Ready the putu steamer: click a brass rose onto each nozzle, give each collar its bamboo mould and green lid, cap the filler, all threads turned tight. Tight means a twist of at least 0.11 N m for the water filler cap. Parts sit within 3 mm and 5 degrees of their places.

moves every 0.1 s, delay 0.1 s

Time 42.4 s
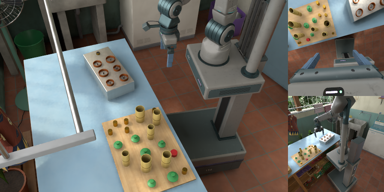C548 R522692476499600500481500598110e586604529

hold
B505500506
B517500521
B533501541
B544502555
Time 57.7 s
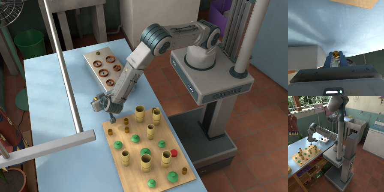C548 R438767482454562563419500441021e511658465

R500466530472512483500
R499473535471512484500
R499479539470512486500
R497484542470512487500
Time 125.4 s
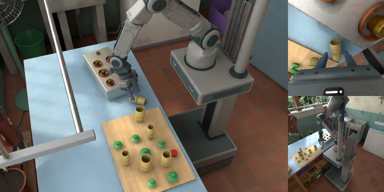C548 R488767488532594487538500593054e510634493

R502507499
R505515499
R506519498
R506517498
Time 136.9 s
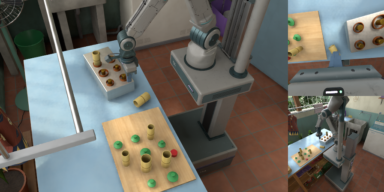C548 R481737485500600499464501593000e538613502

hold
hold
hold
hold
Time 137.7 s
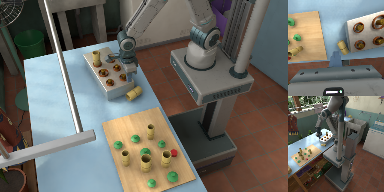C548 R481737484500600499464501593000e537613502

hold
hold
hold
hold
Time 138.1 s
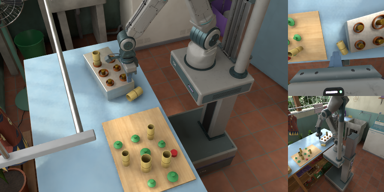C548 R481737484500600499464501593000e537613502

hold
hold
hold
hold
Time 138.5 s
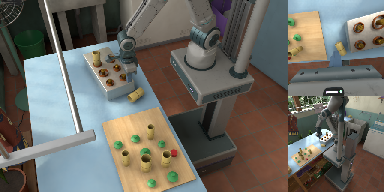C548 R481737484500600499464501593000e537613502

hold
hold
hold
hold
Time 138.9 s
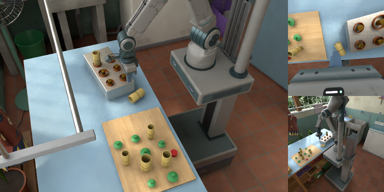C548 R481737484500600499464501593000e537613502

R508507508500500500540
R516516517500498500540
R524527525499488502540
R526535527498478504519
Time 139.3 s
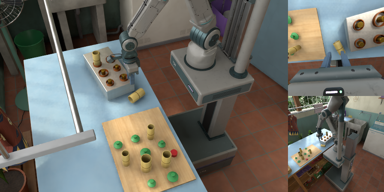C548 R484740487500600499463501593040e537613503

R523542524497472505500
R517546518497473505500
R510542510498482503500
R505532504
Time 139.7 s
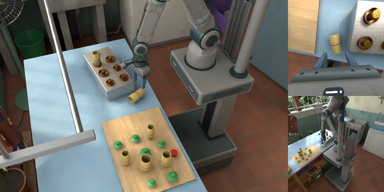C548 R493756497495600495434500575059e527617508

R502517501
R501506500
hold
hold
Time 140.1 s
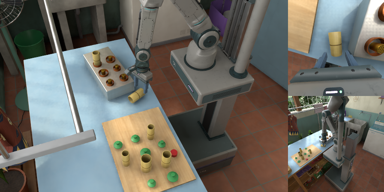C548 R494765498494600494429500571059e518622510

R498510499
R497519499
R497524499
R498521499
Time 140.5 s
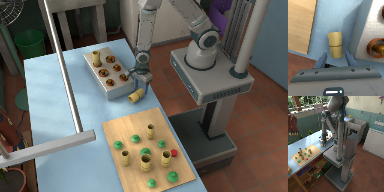C548 R494769498494600494429500571059e514625509

R500515499
R499510499
R500505499
R500502500
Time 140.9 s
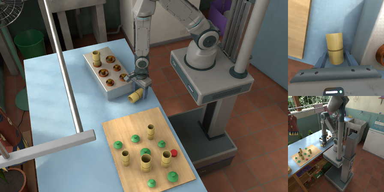C548 R493776497494600494429500571059e508631508

hold
R500500500500500500460
R500500500500500500460
R500500500500500500460
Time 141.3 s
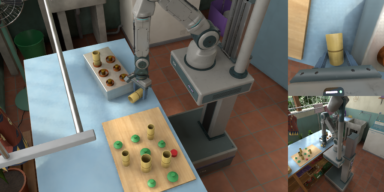C548 R493776497494600494429500571044e507631508

R500500500500500500490
R500500500500500500490
R500500500500500500490
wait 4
R500489501
R500477501501499499500
R500469502506496494500
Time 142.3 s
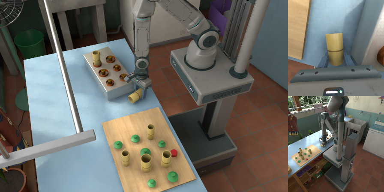C548 R493775497494600494429500571044e508630508

R500467504512493489500e536482467
R498463505517490485500
R494457510521488483500
R489452513525487481500
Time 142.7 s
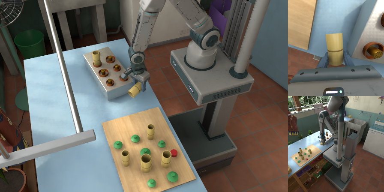C548 R493762499507599508423500564044e522622499

R482452516527487482500
R475456519528487483500
R467462522529487484500
R460470523530486485500
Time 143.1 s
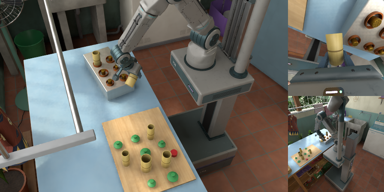C548 R487743505526586544413500550044e526624489

R455479524530486487500
R453486525530486488500
R451490525531486490500
R450493524532486491500
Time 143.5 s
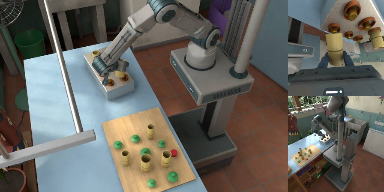C548 R470732514528555579406500533044e515639478

R450496522532486493500
R455500520528487494500
R467507515517492496500
R479510510
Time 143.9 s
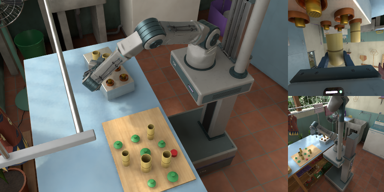C548 R450730522515514598401499516044e505662469

R490508505501499500500
hold
hold
hold
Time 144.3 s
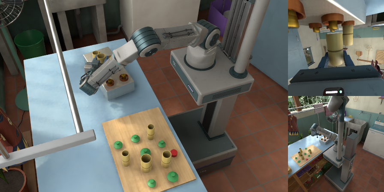C548 R445733525513508599401500513044e502669469

R500505500
R499511499
R499514499
R500514499
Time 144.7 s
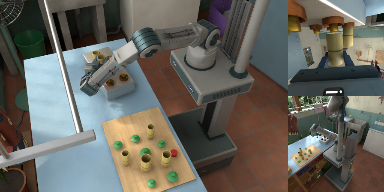C548 R445735524513508599401500513044e501670469

R501512500
R500510500
R500508500
R500507500
